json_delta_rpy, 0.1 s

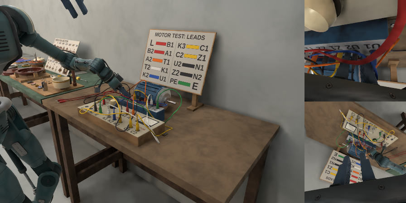R 426 -195 469, 35 34 -87, -93 19 -31, 20. L 546 185 82, 64 14 -76, -21 98 0, 20. Base. Camera 556 -858 456, 11 92 -37, 99 -11 0

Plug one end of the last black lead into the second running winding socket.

{"left": {"position": {"x": -3.8, "y": -0.8, "z": 4.5}}}
